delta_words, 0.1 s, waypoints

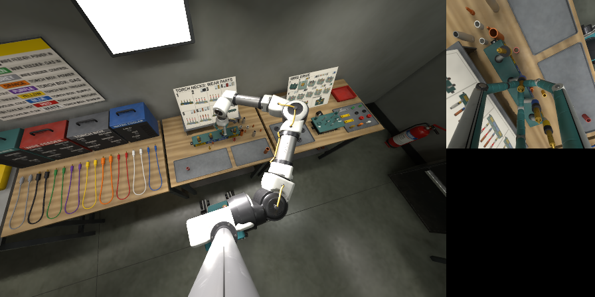R -3 928 535, 2 100 7, -67 7 -74, 11, tips 0 -10 199, 10 7 199, -11 7 199. Base. Camera 1080, 0 92 40, 100 0 0

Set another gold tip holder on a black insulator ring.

R down 3 tipaway 0 close 11t500508497i485493494m516494494 B500499500
